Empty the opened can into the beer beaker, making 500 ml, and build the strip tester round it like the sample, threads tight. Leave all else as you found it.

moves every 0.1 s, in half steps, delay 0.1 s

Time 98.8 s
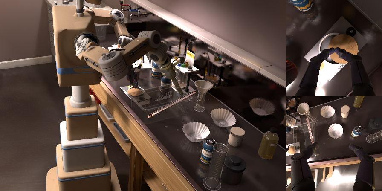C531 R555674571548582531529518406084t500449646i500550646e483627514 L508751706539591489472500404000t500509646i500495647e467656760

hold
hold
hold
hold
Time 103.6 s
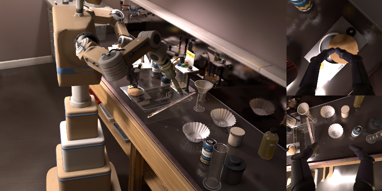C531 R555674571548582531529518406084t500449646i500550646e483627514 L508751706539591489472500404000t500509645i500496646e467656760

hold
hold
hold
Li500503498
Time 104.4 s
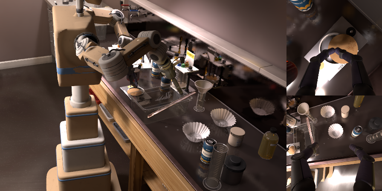C531 R555674571548582531529518406084t500449646i500550646e483627514 L508751706539591489472500404000t500509645i500495646e467656760

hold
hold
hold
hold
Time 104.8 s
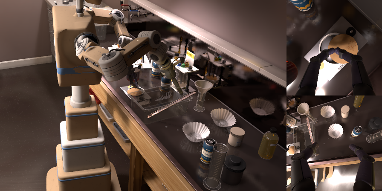C531 R555674571548582531529518406084t500449646i500550646e483627514 L508751706539591489472500404000t500509645i500495646e467656760

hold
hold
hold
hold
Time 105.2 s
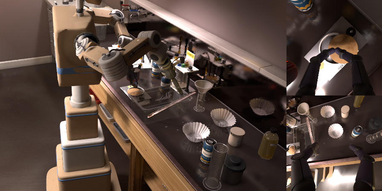C531 R555674571548582531529518406084t500449646i500550646e483627514 L508751706539591489472500404000t500509645i500495646e467656760

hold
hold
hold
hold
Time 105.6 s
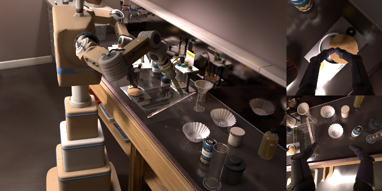C531 R555674571548582531529518406084t500449646i500550646e483627514 L508751706539591489472500404000t500509645i500495646e467656760

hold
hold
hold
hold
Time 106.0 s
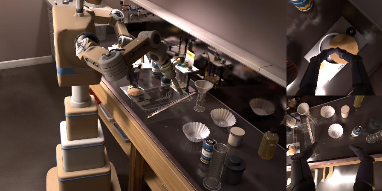C531 R555674571548582531529518406084t500449646i500550646e483627514 L508751706539591489472500404000t500509645i500495646e467656760

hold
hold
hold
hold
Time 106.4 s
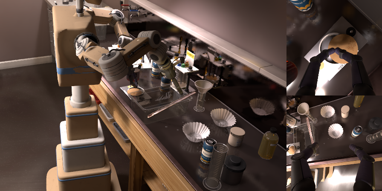C531 R555674571548582531529518406084t500449646i500550646e483627514 L508751706539591489472500404000t500509645i500495646e467656760

hold
hold
hold
hold
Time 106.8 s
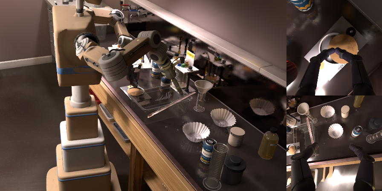C531 R555674571548582531529518406084t500449646i500550646e483627514 L508751706539591489472500404000t500509645i500495646e467656760

hold
hold
hold
hold
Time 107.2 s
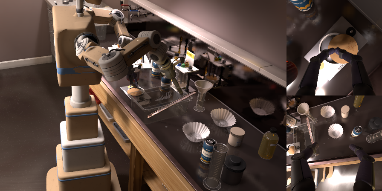C531 R555674571548582531529518406084t500449646i500550646e483627514 L508751706539591489472500404000t500509645i500495646e467656760

hold
hold
hold
hold
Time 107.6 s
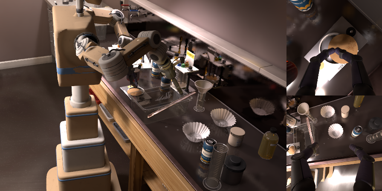C531 R555674571548582531529518406084t500449646i500550646e483627514 L508751706539591489472500404000t500509645i500495646e467656760

hold
hold
L495496494t500499500i500501499
L493492485t500517504i500483504
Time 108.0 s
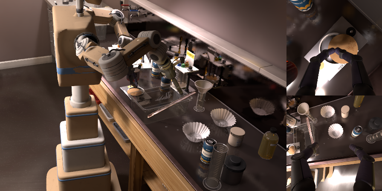C531 R555674571548582531529518406084t500449646i500550646e483627514 L508751706539591489472500404000t500509645i500495646e467656760

L492486473t500540504i500455505
L489482467t500549501i500442500
L489484472t500542497
L491488480t500523496
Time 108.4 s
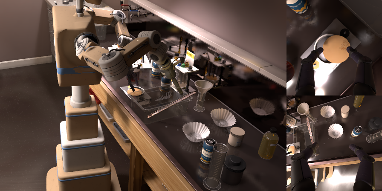C531 R555674571548582531529518406084t500449646i500550646e483627514 L506749700539591489472500404082t500550649i500452651e470656756

L496492491
hold
hold
Lt500499500i500501500
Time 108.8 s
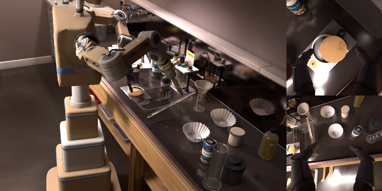C531 R555674571548582531529518406084t500449646i500550646e483627514 L506748698539591489472500404113t500566646i500436647e471656754

Li500501500
hold
hold
L497500503
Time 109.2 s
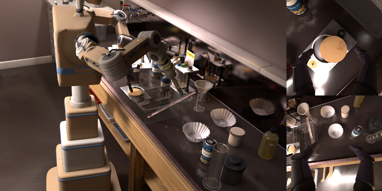C531 R555674571548582531529518406084t500449646i500550646e483627514 L506748698539591489472500404112t500565646i500437647e472656754

Li500499500
hold
hold
hold
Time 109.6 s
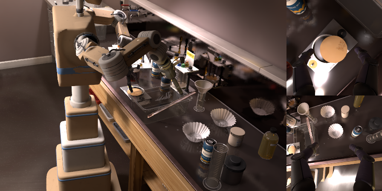C531 R555674571548582531529518406084t500449646i500550646e483627514 L506748698539591489472500404113t500565646i500436647e471656754

hold
hold
hold
hold
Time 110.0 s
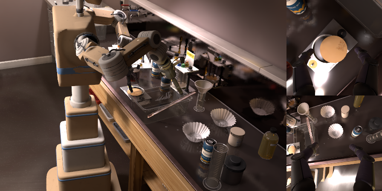C531 R555674571548582531529518406084t500449646i500550646e483627514 L506748698539591489472500404113t500565646i500436647e471656754

hold
hold
hold
hold
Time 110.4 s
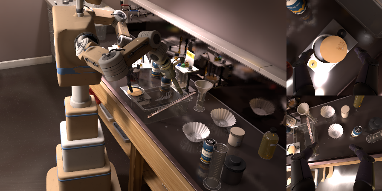C531 R555674571548582531529518406084t500449646i500550646e483627514 L506748698539591489472500404113t500565646i500436647e471656754

hold
hold
hold
hold
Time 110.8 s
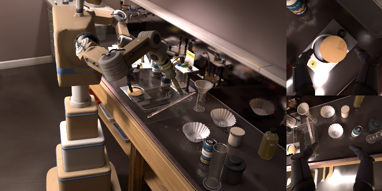C531 R555674571548582531529518406084t500449646i500550646e483627514 L506748698539591489472500404113t500565646i500436647e471656754

hold
hold
hold
hold
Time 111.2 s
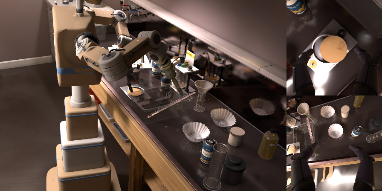C531 R555674571548582531529518406084t500449646i500550646e483627514 L506748698539591489472500404113t500565646i500436647e471656754

hold
hold
hold
hold
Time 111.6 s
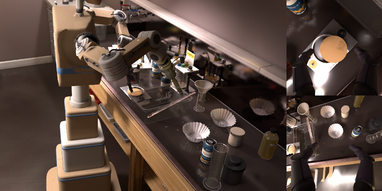C531 R555674571548582531529518406084t500449646i500550646e483627514 L506748698539591489472500404113t500565646i500436647e471656754

hold
hold
hold
hold
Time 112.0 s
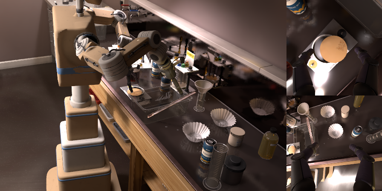C531 R555674571548582531529518406084t500449646i500550646e483627514 L506748698539591489472500404113t500565646i500436647e471656754

L496500502
L499504503
L500512504
L500518504
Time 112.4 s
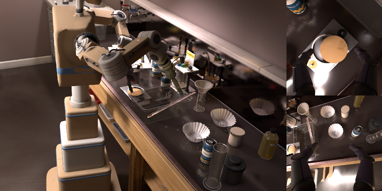C531 R554674571548582531529518406084t500449646i500550646e483627514 L506749698539591489472500404113t500565646i500436647e471656754

L499524503
L499526503
L496524502
L496518502499500498500
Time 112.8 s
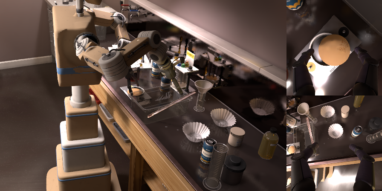C531 R555674571548582531529518406084t500449646i500550646e483627514 L506754699539592489472500404113t500565646i500436647e470660754

L496510502
L499504503
L498500501
hold
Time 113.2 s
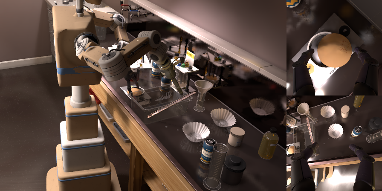C531 R554674571548582531529518406084t500449646i500550646e483627514 L506757699539591489472500404113t500565646i500436647e470662754

hold
hold
hold
hold
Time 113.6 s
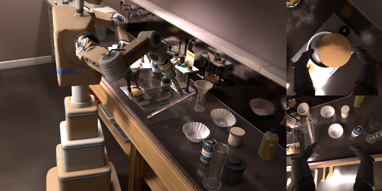C531 R555674571548582531529518406084t500449646i500550646e483627514 L506757699539591489472500404113t500565646i500436647e470662754

hold
hold
hold
hold
